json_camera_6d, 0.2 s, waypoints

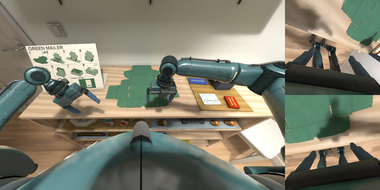R 89 28 514, -4 65 76, 100 0 6, 110. L -268 58 469, 48 60 64, 85 -50 -16, 110. Base. Head -1 49. Camera 513, 0 -65 -76
{"right": {"position": [0.089, 0.028, 0.514], "rotation": [-0.036, -0.757, 0.652, 0.998, 0.001, 0.056], "gripper": 0.110}, "left": {"position": [-0.268, 0.058, 0.469], "rotation": [-0.223, -0.622, 0.750, 0.851, -0.500, -0.161], "gripper": 0.110}, "base": [0.000, 0.000, 0.000], "head": [-0.009, 0.864]}

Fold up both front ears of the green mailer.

{"right": {"position": [0.089, 0.028, 0.514], "rotation": [-0.038, -0.756, 0.654, 0.998, 0.000, 0.059], "gripper": 0.110}, "left": {"position": [-0.202, 0.045, 0.498], "rotation": [-0.219, -0.623, 0.751, 0.849, -0.500, -0.168], "gripper": 0.110}, "base": [0.000, 0.000, 0.000], "head": [-0.009, 0.864]}
